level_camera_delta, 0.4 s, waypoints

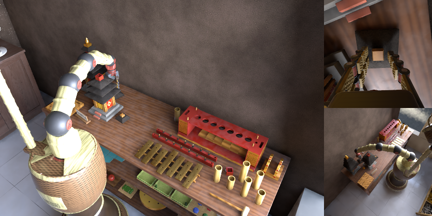R -403 1369 1739, 1 100 -1, 79 0 62, 44. Base. Camera 1422, -1 67 74, 100 2 0

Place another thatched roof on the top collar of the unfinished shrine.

R500500500500500500473 B500500500
